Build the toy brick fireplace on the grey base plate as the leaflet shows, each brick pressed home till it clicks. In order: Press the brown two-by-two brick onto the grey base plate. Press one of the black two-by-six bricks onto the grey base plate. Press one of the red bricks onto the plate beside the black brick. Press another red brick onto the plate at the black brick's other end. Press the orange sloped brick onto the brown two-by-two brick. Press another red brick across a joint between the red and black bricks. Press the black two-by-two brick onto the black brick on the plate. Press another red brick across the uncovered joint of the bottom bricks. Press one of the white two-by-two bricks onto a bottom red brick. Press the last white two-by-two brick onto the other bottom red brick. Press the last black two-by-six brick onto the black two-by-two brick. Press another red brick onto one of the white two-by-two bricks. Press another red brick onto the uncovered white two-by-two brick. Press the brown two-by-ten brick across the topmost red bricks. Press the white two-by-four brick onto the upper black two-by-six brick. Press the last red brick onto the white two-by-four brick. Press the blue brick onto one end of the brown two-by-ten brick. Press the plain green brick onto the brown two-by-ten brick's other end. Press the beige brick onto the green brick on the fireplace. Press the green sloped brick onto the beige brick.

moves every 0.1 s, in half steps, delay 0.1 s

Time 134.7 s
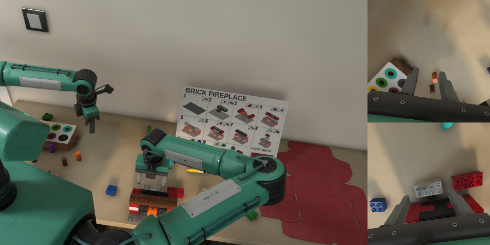C543 R497742422500600500600500492076e568656370 L434723470498600500551501414039e341665463

R498544498e495518513
R500534498
R500520500
R500510498
hold
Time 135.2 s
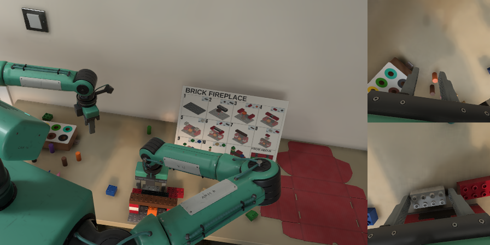C543 R497751423501600500600499492076e566661373 L435723470498600500551501414039e342665463

hold
R498498498500500500460
R500498498500500500460
R500498498500500500460
R500498498500500500490
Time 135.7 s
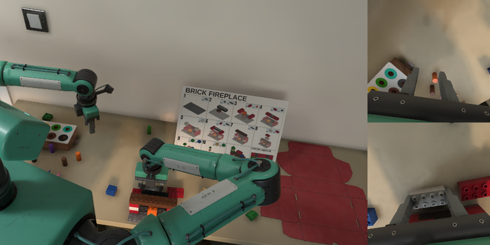C543 R497751422501600500600499492062e566661373 L434723470498600500551501414039e342665463

R498498498502500500490
R500498498502500500490
hold
hold
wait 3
R498480500
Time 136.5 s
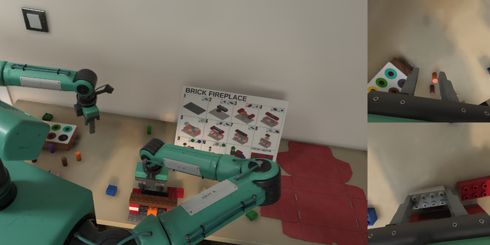C543 R497751422501600500600499493062e567661373 L435723470498600500551501414039e342665463

R498458500
R500442498
R500434498
R500432498
R499434494e501464488
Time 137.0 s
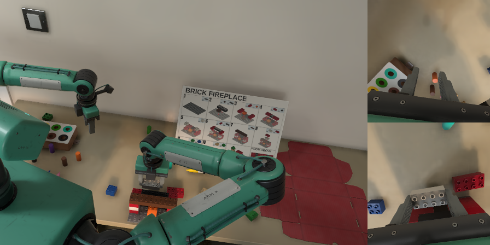C543 R497739423501600501600499492062e568654370 L435723470498600500551501414039e342665463

R505442471
R513452445498502500500
R518464432 Le500492500
R516478436
R510496461
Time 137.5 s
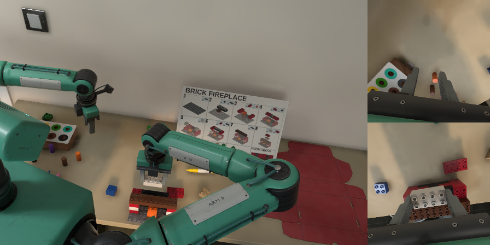C543 R500726411501600500600499492062e573649357 L434723470498600500551501414039e341664463

R503510488
R500512498
hold
hold
L500498496
